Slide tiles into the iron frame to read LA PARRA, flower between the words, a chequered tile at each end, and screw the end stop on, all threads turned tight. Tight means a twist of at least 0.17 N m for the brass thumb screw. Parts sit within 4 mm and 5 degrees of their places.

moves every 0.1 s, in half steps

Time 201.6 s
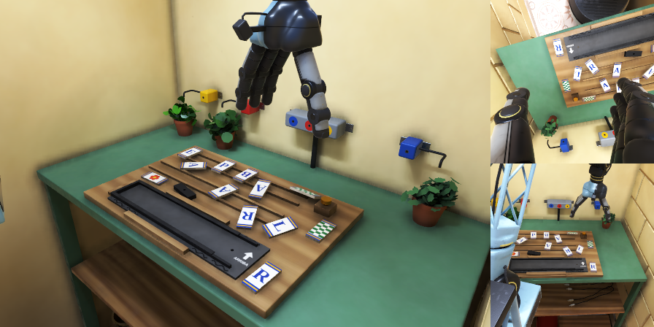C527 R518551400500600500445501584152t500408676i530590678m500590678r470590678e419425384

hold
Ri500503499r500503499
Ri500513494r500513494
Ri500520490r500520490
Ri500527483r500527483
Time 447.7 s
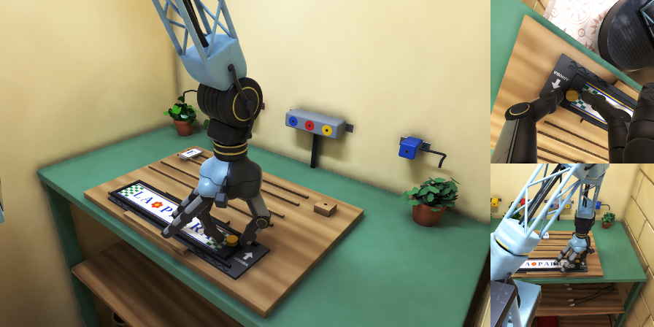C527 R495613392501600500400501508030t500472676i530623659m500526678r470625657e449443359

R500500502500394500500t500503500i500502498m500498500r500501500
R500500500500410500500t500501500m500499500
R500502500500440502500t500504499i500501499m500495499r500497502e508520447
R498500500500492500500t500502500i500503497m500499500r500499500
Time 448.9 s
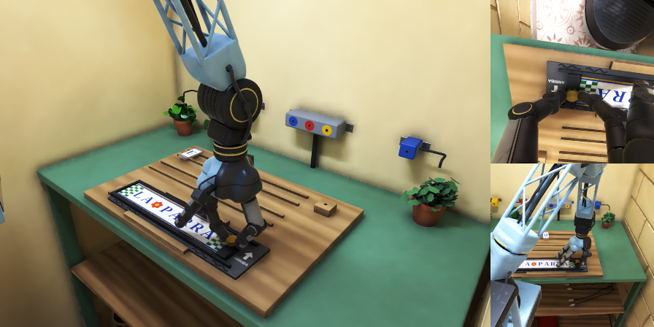C527 R495613392501600500425500566018t500478675i530611668m500520677r470610669e448442365

R500498500500620500500i500497502r500498501
R500500500500622500500m500485494r500496502
R500500500500624500500r500495503
R498498500500624500500i500499500m500484494r500494503
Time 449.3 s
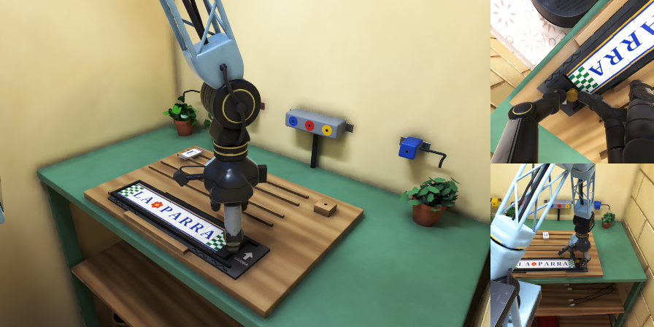C527 R495613392501600500502500600018t500478675i530608670m500520677r470606671e446441377

R498498500500622500500i500499501r500494503
R500500500500622500500i500497502
R500500500498622500500i500496502r500495502
R498498500498624500500i500499501r500495502
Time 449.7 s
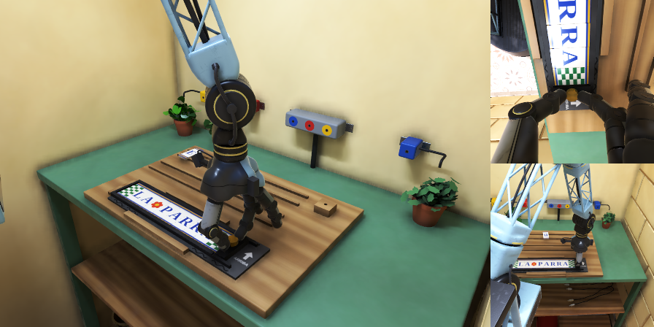C527 R495613392501600500579500562018t500478675i530605672m500520677r470599674e444440388

R498498500500624500500i500499500r500495502
R498500500500622500500i500498501
R498500500500622500500i500499501
R498498500500622500500i500497501
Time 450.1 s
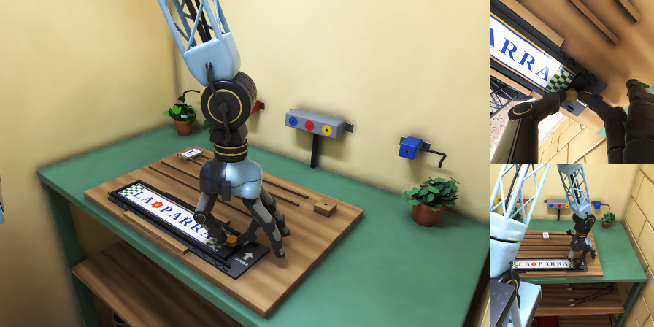C527 R495613392500600500598500478018t500478675i530604673m500520677r470595676e443441399

R498498500500620500500i500499500
R498500500500616500500
R500500500500614500500i500497501
R498498500500612500500
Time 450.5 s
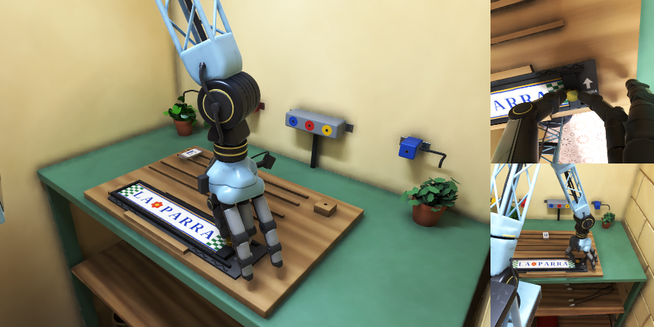C527 R495613392500600500548500412018t500478675i530601673m500520677r470595676e441444410

R500498500498608500500i500495502e487520568
R498500502498606500500i500495502
R500500502500606500500
R500498500500604500500
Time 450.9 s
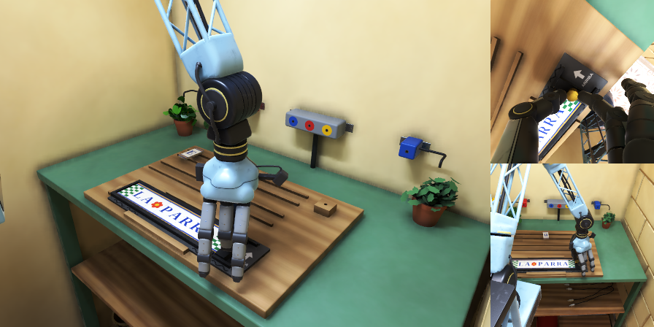C527 R494613392500600500473500404018t500478675i530595676m500520678r470595676e439448423

R500498500500602500500
R500500500498600500500
R500498500500598500500e487532560
R500498500500596500500
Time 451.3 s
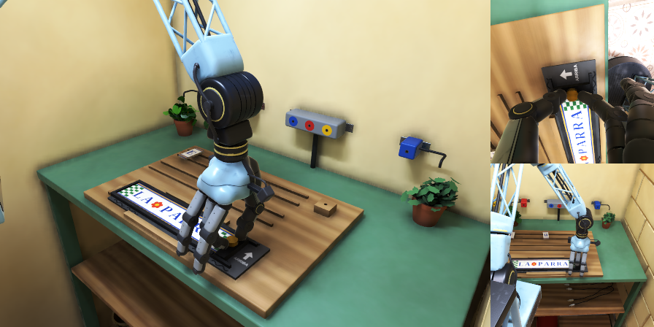C527 R494613392500600500416500445018t500478675i530595676m500520678r470595676e437454434

R500498500500596500500
R500500500498594500500
R500500500498594500500
R498498500500594500500t500508497m500486494
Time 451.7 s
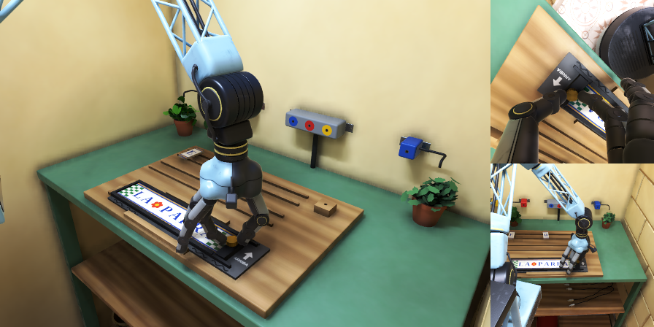C527 R494613392500600500401500510018t500478675i530595676m500520678r470595676e435460444

R500498500500584500500t500503499m500494498
R500498500500570500500t500500499m500501500e492526534
R500498500500544500500t500499500
R500500500500518500500m500501500
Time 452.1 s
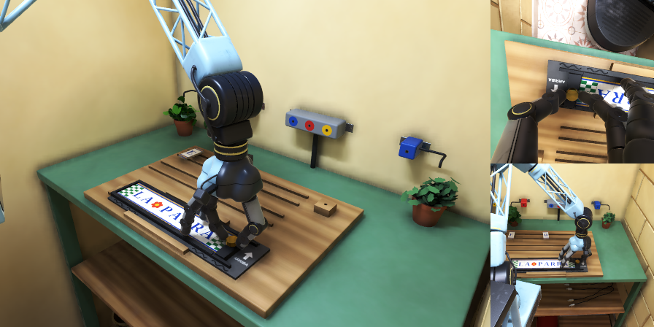C527 R494613392500600500418500557022t500476675i530595676m500521678r470595676e434465451

R500500498t500499500
Rt500498500m500502500
Rt500496500m500504500
Rt500497500m500503500
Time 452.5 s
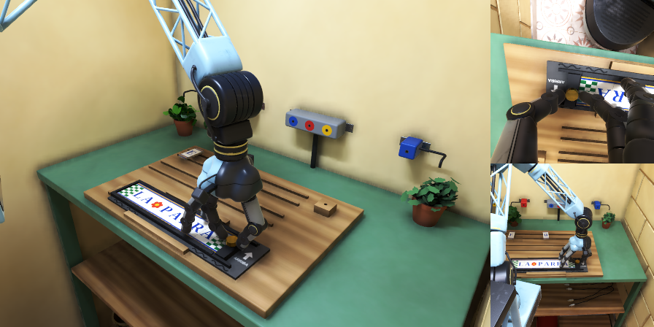C527 R494613392500600500418500558026t500474675i530595676m500523678r470595676e434465451

R500500500500498500500i500512494m500502500r500512494
R500500500500478500500i500520489m500501500r500520489
R500500500500454500500i500520488r500520488
R500500500500430500500i500516489r500516489
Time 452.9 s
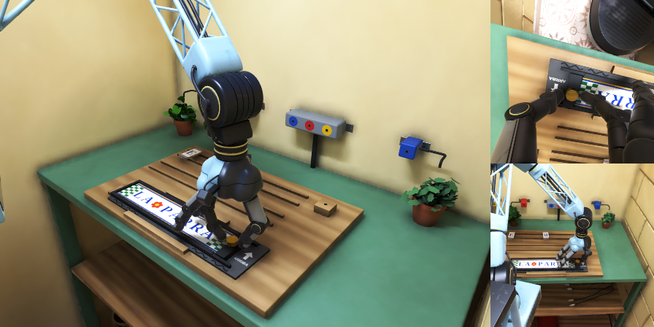C527 R494613392500600500410500545030t500472675i530613667m500525678r470612667e434464449

R500498500500416500500i500511491r500511491
R500498500500408500500r500507494
R500498500500406500500i500503497e508470458
R500500500500406500500t500499500i500505496r500502498
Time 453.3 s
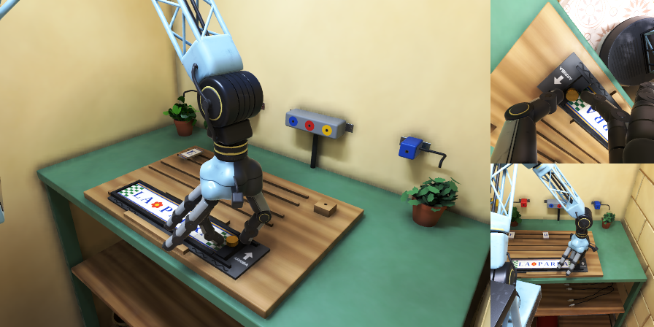C527 R494613392500600500401500483030t500472675i530620661m500526678r470623658e435457440

R500500500500404500500
R500500498500404500500r500501499
R500498498500402500500i500501499
R500498500500400500500
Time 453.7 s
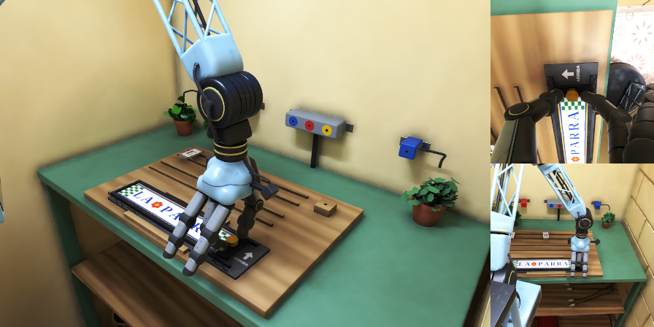C527 R494613392500600499435500424031t500472676i530625657m500526678r470624657e437451430

R500500500500398500500
R500500500500396500500
R498500500500394502500
R500498500500392502500e510482447
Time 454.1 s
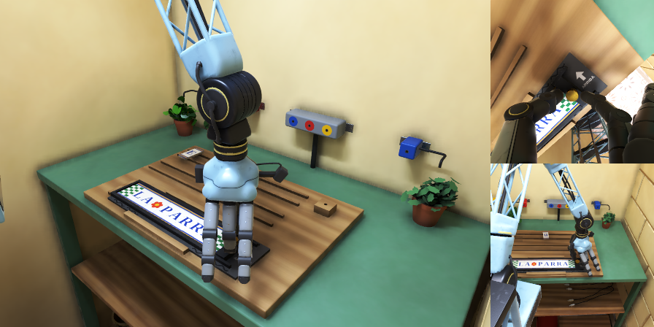C527 R494613392500600499504499400031t500472676i530625657m500526678r470625657e439446419

R500500500502390500500
R500500500502386500500
R498500498500384500500
R500498500500382502500
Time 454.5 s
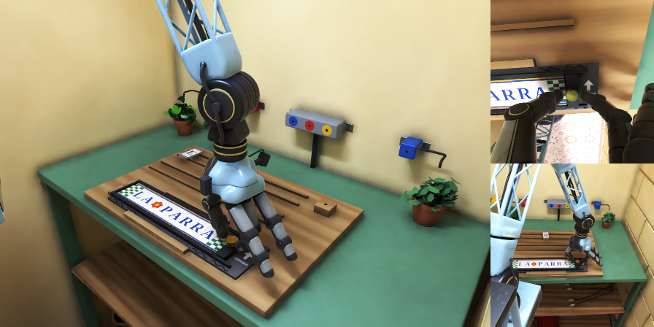C527 R495613392500600499576499435031t500472676i530625657m500526678r470625657e441443407

R500498500500384502500
R500500500502384500500
R500500500502384500500
R500500500500382500500
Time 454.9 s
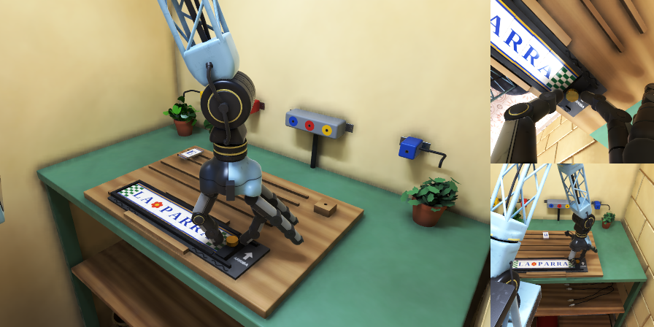C527 R495613392501600500599499513031t500472676i530625657m500526678r470625657e443441395

R500500500500382500500
R500500500500384502500
R500498498500384502500
R500500500500384500500e507500452
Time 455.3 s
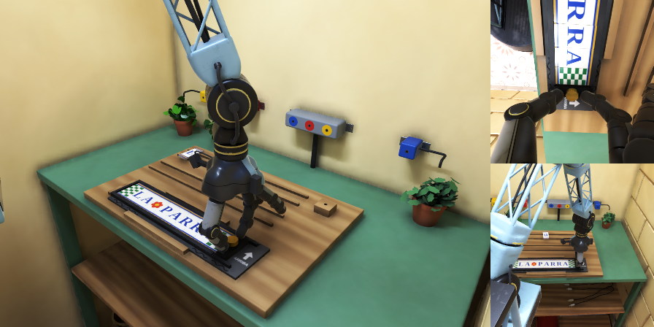C527 R495613392500600499556500583031t500472676i530625657m500526678r470625657e445440384

R500500500502384500500
R500500500502384500500
R500500498500382500500
R498500500500382500500
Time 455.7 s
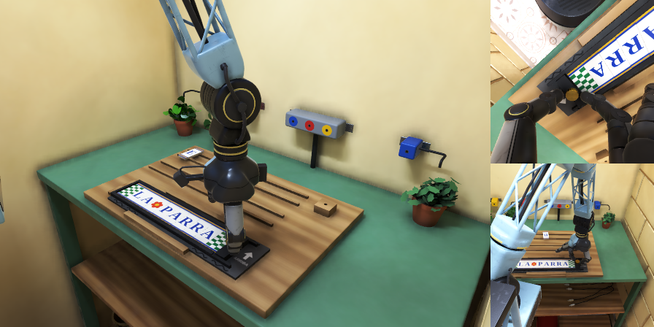C527 R495613392501600500475500597031t500472676i530625657m500526678r470625657e446441373

R500500500500384500500
R502500498500384500500e510510447
R500500500500384500500
R500500502500384500500
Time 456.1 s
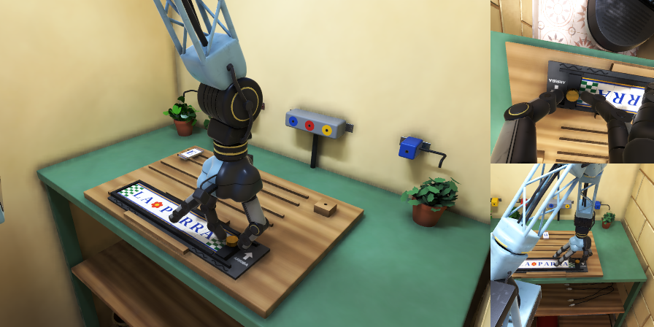C527 R495612392501600499411501546031t500472676i530625657m500526678r470625657e448443362

R500502500500388502500m500499500
R500500498500390502500
R500500500502392500500t500504499i500498502m500493498r500497502
R500500500502406500500t500503500i500500499m500497500r500501500
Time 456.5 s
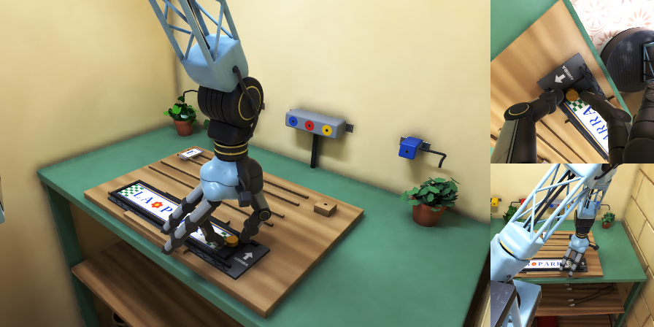C527 R495613392500600500405500468028t500472675i530624657m500524678r470624657e450446350

R500500500500426500500t500504501m500498501e508522447
R500500502500466500500t500503501i500501499m500497501
R500500500500516500500t500504500e500504492
R498500500500560500500t500501499m500497499r500499501
